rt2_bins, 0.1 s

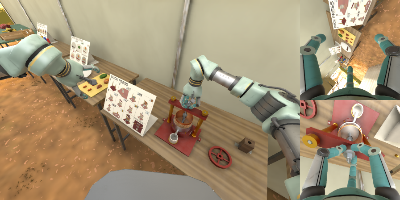R 586 -159 255, -1 -1 -100, 65 76 -1, 23, tips 0 -19 146, 16 2 144, -12 20 146. L 508 344 442, 65 18 -74, -71 -22 -67, 130, tips 0 74 147, 63 -36 147, -63 -36 147. Base. Head 6 44. Camera 107 11 739, 72 7 -69, 10 -100 0

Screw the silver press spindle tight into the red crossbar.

0 128 128 128 128 128 128 240 128 128 128 129 129 128 128 128 128 128 128 128 128 128 128 20 128 128 128 128 128 128 128 128 128 128 128 128 128 128
